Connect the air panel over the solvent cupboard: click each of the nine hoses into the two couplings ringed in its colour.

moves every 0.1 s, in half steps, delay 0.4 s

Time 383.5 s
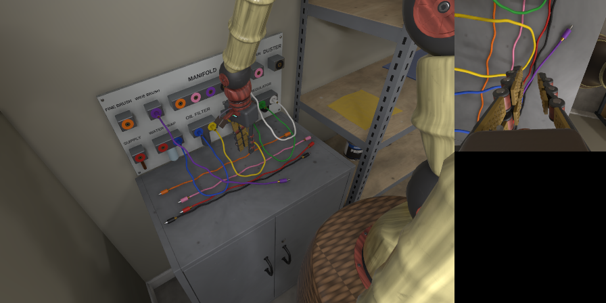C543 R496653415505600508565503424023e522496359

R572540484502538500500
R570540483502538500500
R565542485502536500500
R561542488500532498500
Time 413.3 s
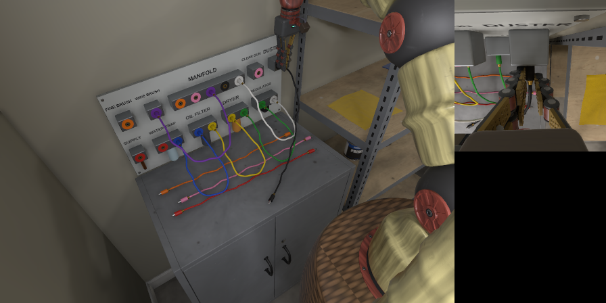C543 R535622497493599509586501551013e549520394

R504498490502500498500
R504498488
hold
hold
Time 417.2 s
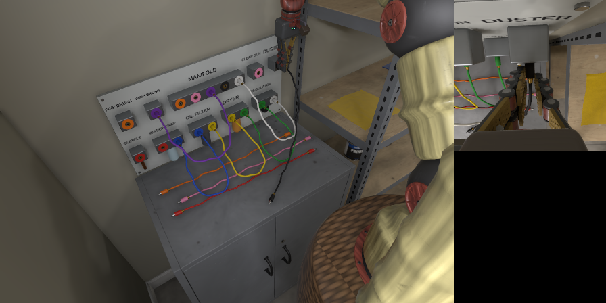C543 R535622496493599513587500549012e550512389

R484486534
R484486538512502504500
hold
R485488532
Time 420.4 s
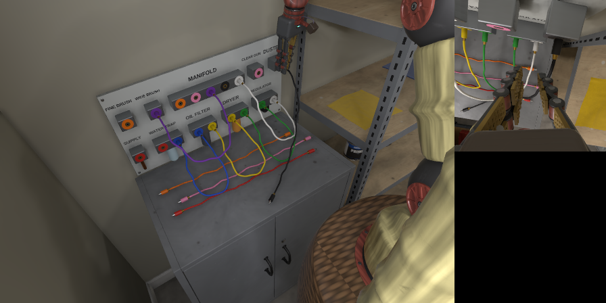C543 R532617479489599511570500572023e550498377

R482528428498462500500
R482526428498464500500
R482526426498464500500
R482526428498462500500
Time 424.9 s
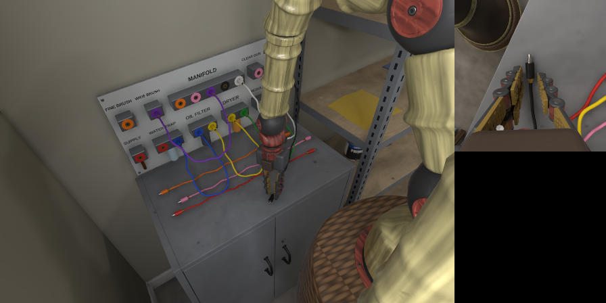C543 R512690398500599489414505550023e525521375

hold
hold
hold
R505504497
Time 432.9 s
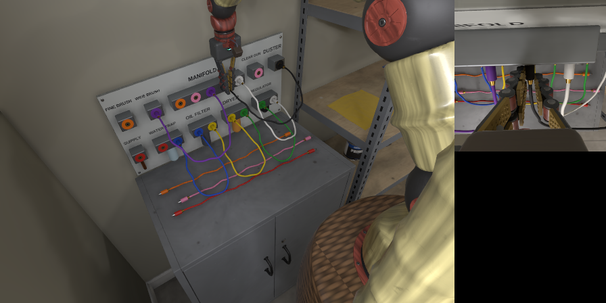C543 R480622466495600508587501550012e523503374

hold
R504492499
R505484495
R508470489
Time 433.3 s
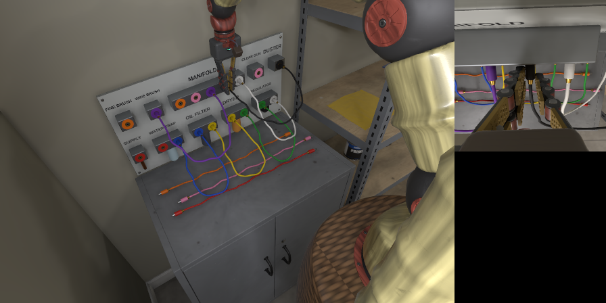C543 R480622466495600508587501550023e523504374

R511460484
R505464481500496500500
R494476477500492502500
R476486462500484502500
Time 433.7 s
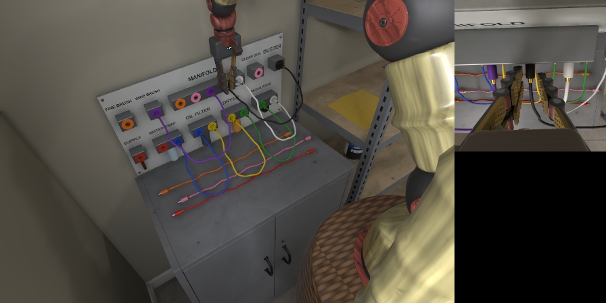C543 R481620465495600508587500550023e524502373

R462488445500476502500
R450492425500470500500
R442498411500466502500
R438504407500464502500
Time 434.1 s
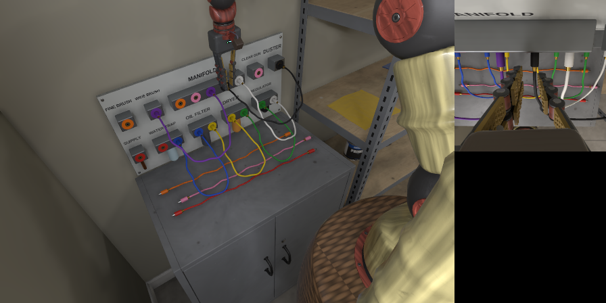C543 R479614460493599508584501555023e524497369

R440510407500464502500
R440512409498464502500
R438512409497464504500
R438512409497464504500
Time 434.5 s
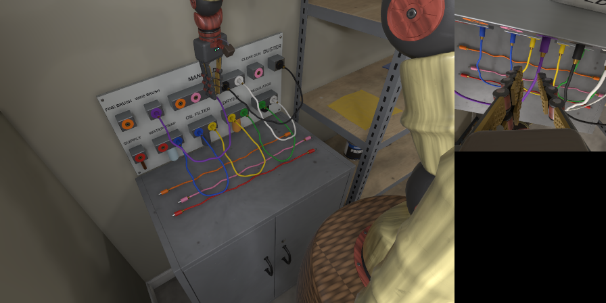C543 R468614445491599507571501571023e522493362

R438512407497464504500
R438512407497464504500
R442516409497464504500
R445528416500464502500
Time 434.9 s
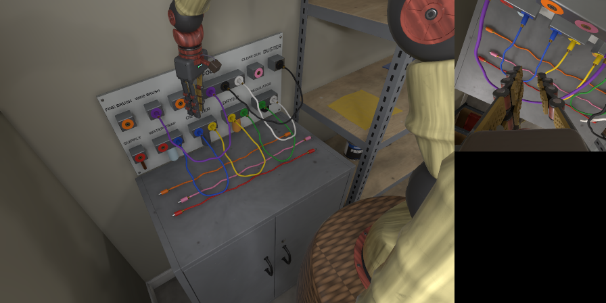C543 R452618424489599504546502589023e515490352

R452544425498466502500
R460566439497464504500
R467582452497464504500
R478596460497464504500
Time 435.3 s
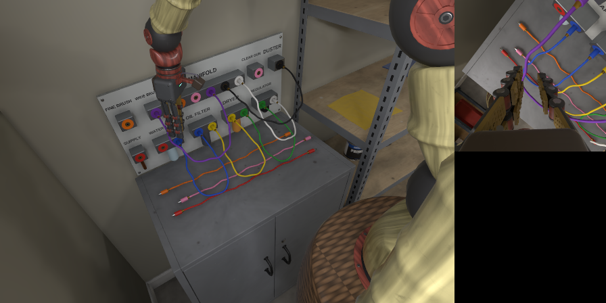C543 R439622405487599500522503598023e509490346

R483600469497464504500
R485604469497464504500
R483604471499466504500
R487604471500468502500
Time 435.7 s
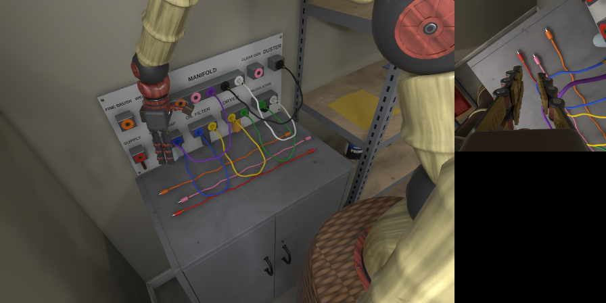C543 R431639394487599495495504600023e500499347

R486598473500470502500
R489586478500476502500
R492568485499484504500
R497544491500492502500
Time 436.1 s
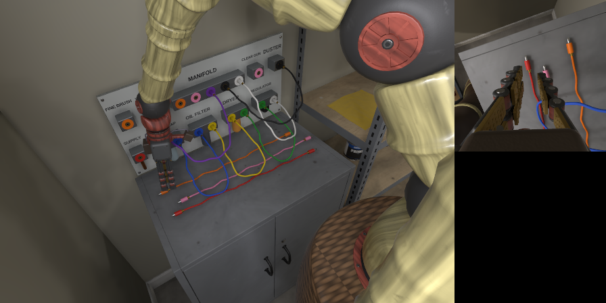C543 R427662388488599491470505595023e490514351

R501526494
R500508498
R502500498500500502500
hold
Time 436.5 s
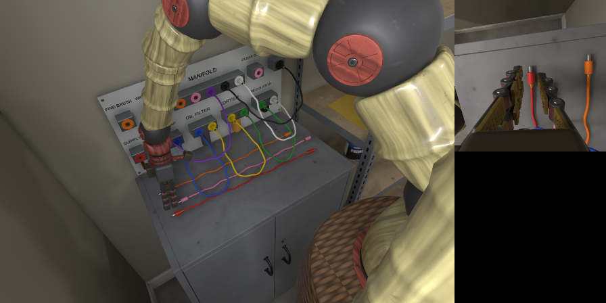C543 R424678384489599488458506591023e484525354

hold
R512506504
R521516508
R531530509
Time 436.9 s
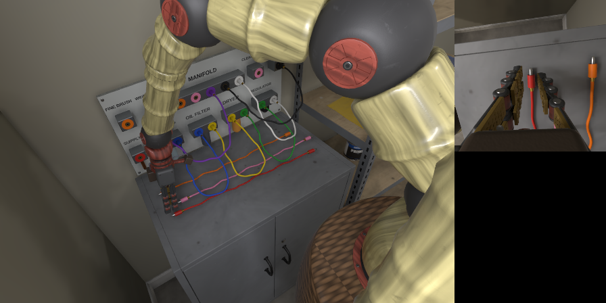C543 R424679384488599488458506591023e483526354

R534534514502498500500
R529538509
R518534503
R509524497
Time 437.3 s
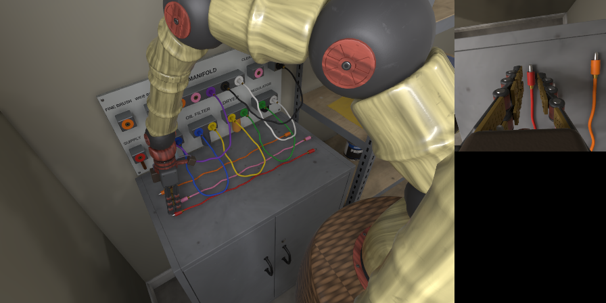C543 R426682385488599488458506590023e484528355

R502512498
R502504498
R502504498500500502490
R502504498500500502490
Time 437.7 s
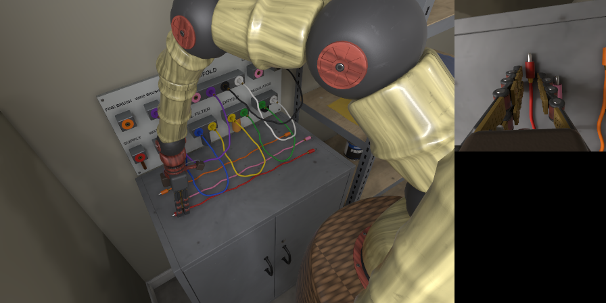C543 R431691387488599489457505590023e484534358

R502504498500500500490
hold
hold
R504504499500500502479
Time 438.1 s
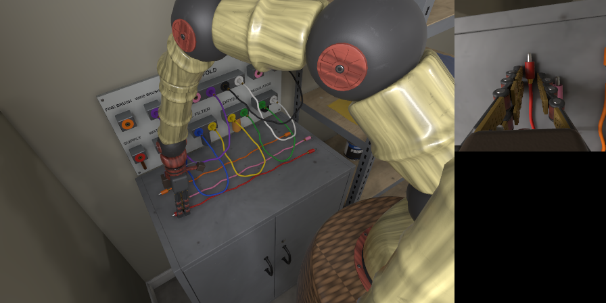C543 R431691387488599489457505590023e484534358

hold
hold
hold
hold
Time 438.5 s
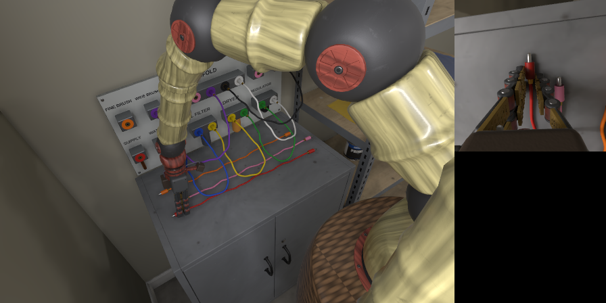C543 R431691386489599488457506590014e483534358

hold
hold
hold
hold
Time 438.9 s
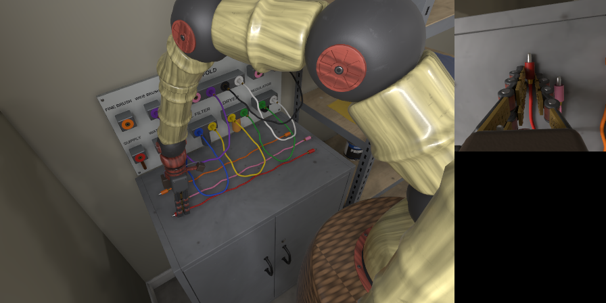C543 R431691387489599488457506590013e483535359

hold
hold
R502500500
R502496500
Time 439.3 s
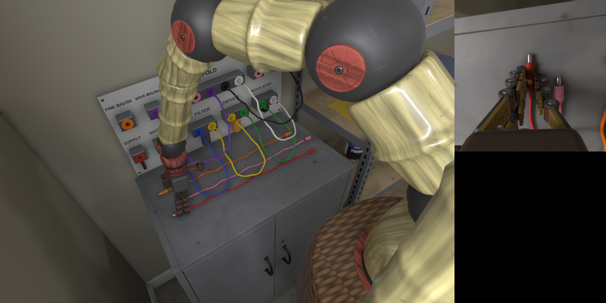C543 R431691387489599488457506590013e483535359

R505486497
R508476487
R517466470
R523462457500502500500
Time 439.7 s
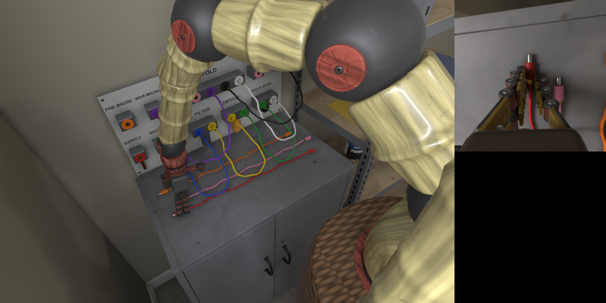C543 R431691387488599489457505590012e484534358

R523458449500506500500
R515458446500510500500
R504460450500516500500
R493460458498524500500
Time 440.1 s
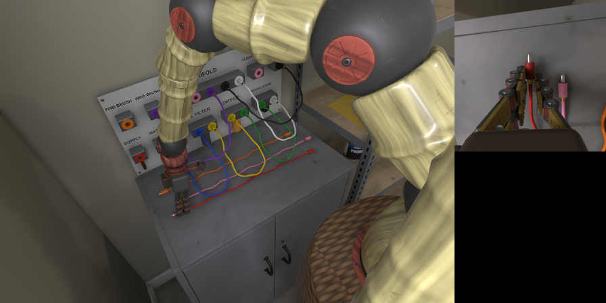C543 R434686382488599489458504591012e486527355

R477458470500530500500
R467456478500534500500
R463456482500538500500
R462454484500538500500
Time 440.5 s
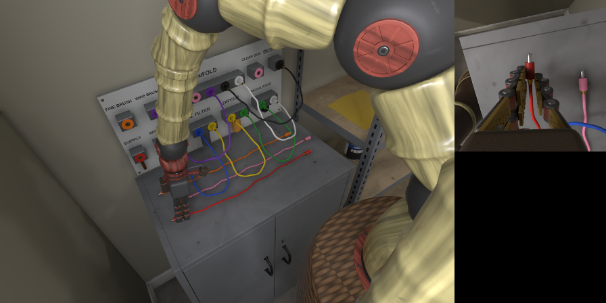C543 R435679373486599491466504594012e487520349

R460454483502538500500
R460454483502538500500
R462456484502538500500
R462456486502538500500
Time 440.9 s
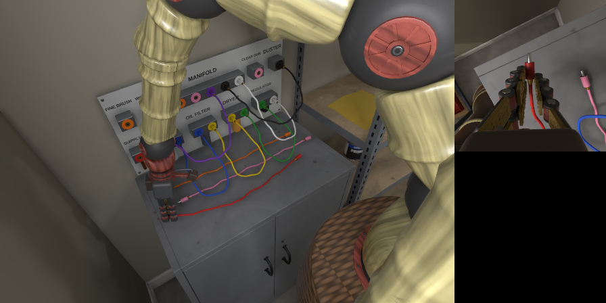C543 R426669368485599496495504600012e486512341

R462456488502538500500
R463458492502538500500
R468464507502538500500
R473474526500538500500
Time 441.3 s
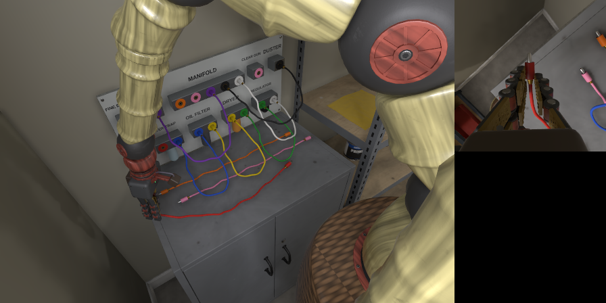C543 R417661365484599501522502597012e484507335

R479486551500540500500
R486496571502540500500
R491504588502538500500
R494508598502538500500
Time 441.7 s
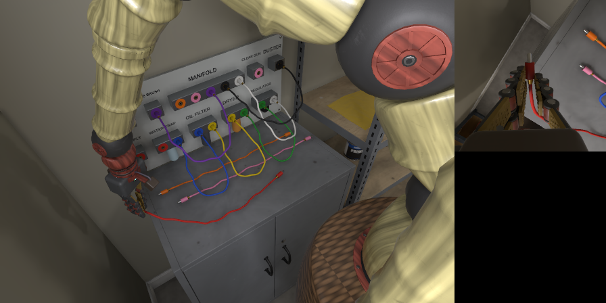C543 R410654366485599506548501588012e483505332

R495510603502536500500
R493510600504534501500
R491508592504528501500
R487508581504522501500
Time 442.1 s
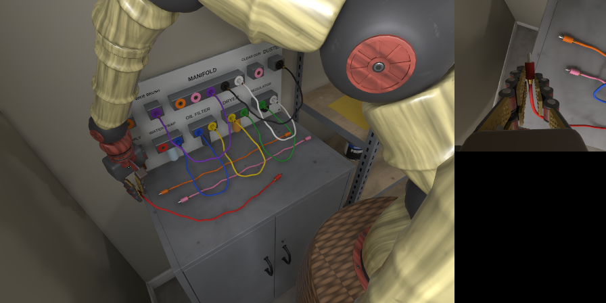C543 R407655384488599510571501570012e481512340

R485506564502516500500
R486506548502510500500
R489500533502504500500
R495498517
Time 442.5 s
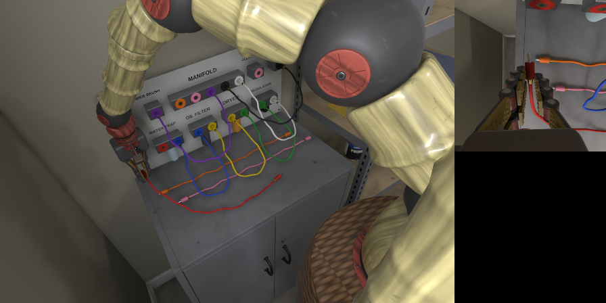C543 R404658404491599513584500554012e479521350

R499496506
hold
hold
hold
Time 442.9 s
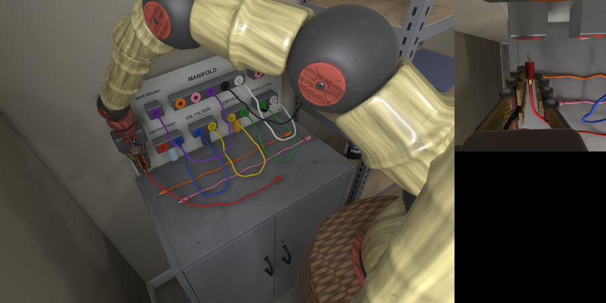C543 R402659412492599514587500550012e477527354

R497496504
R494496509500502500500
R491498515
R493498517500502502500
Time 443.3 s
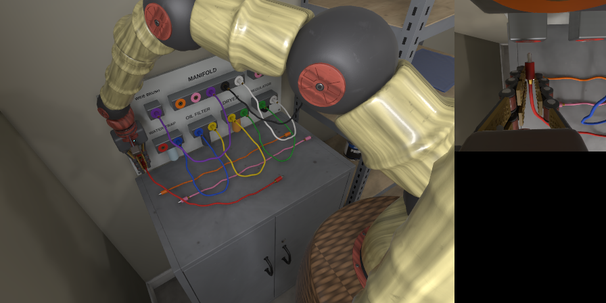C543 R402659412492599514587500550012e477527354

R491496519
R493494517502500502500
R490490521504500503500
R486488524506500503500
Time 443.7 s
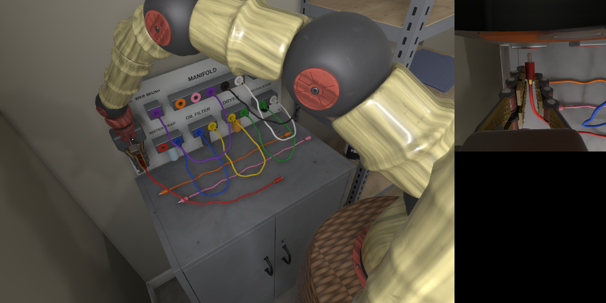C543 R399660415492599514587500549012e476530355

R481486527507500505500
R479484531509498506500
R476484537509498508500
R476484537
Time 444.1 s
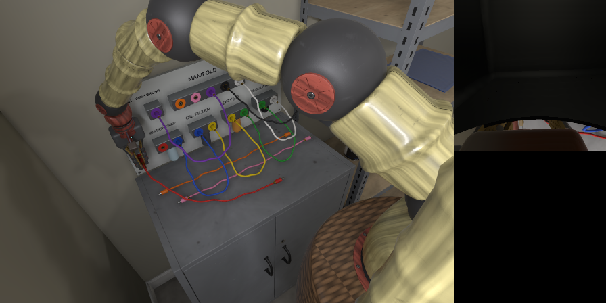C543 R398660418492599514587500549012e475533357

R479484531
R479484529
R487488520507500507500
R494492509503500505500
